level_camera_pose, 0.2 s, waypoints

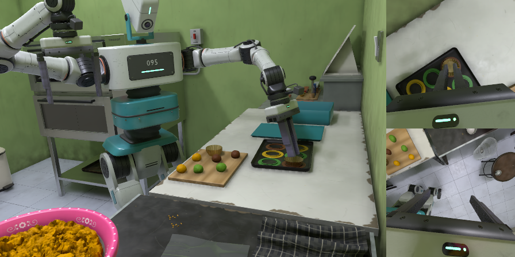R -352 145 931, 0 100 0, -83 0 -56, 128. L 305 391 1005, 20 96 -21, -72 0 -69, 16. Base. Camera 438, -2 28 96, 100 7 0
R412536483500600500417500444128 L576598501520596479428500431016 B500500500

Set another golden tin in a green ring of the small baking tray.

L572587503521596479429500430016
